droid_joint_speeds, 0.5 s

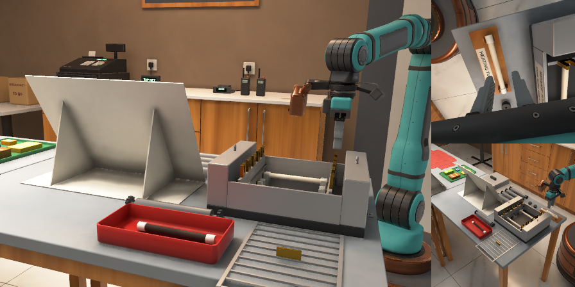R joints -1 -11 114 0 77 62, 540 11 91, 1 0 -100, 87 49 1, 30. Camera 1440 533 296, -65 -73 -21, -75 67 3

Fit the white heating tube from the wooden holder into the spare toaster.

[0.01, 0.00, 0.10, 0.00, -0.09, -0.01, 0.73]
